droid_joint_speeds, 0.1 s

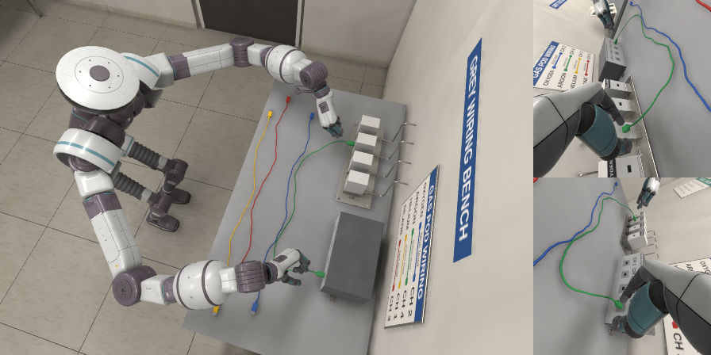R joints 101 48 -41 81 80 -66 -65, 950 -359 99, 59 -15 -80, 28 96 3, 17, tips 21 32 153, 23 84 155, 9 55 93. L joints 111 46 -55 85 78 -62 -52, 956 256 123, 58 16 -80, -29 96 -1, 16, tips 22 -32 153, 23 -84 154, 9 -55 92. Torso joints 276. Base. Camera 927 -596 1321, -15 41 -90, 96 29 -2

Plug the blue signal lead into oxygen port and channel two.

[-0.10, 0.23, -0.02, 0.43, -0.58, 0.08, 0.98, 0.86, 0.000, 0.000, 0.000, 0.000, 0.000, 0.000, 0.000, 0.000, 0.000, 0.04, 0.16, -0.11, 0.41, -0.74, -0.11, 1.16, 0.86, 0.000, 0.000, 0.000, 0.000, 0.000, 0.000, 0.000, 0.000, 0.000, 0.001, 0.000, 0.000, 0.00]
